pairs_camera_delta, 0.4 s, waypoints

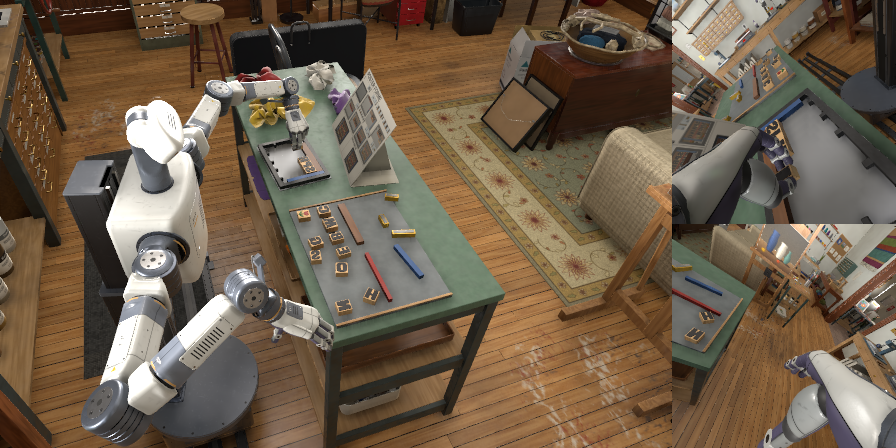R -77 255 1136, -3 71 70, 100 -3 7, 96, tips 15 -12 123, 21 106 124, 4 106 125, -13 107 122, -28 104 102. L -167 -318 2021, -3 72 70, -40 -65 65, 14, tips 15 -33 124, 23 -62 125, 6 -62 125, -10 -43 55, -22 -42 51. Base. Camera 1249, 3 -71 -70

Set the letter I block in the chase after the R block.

R: position x=+0 y=+0 z=+0 | L: position x=+1 y=+18 z=+15 rotation rx=-0.4 ry=+0.5 rz=+0.8 grip=-13 thumb thumb_x=+1 thumb_y=-14 thumb_z=-4 index index_x=-1 index_y=+6 index_z=-2 middle middle_x=-1 middle_y=+8 middle_z=-3 ring ring_x=+0 ring_y=+1 ring_z=+0 little little_x=+1 little_y=+1 little_z=+1
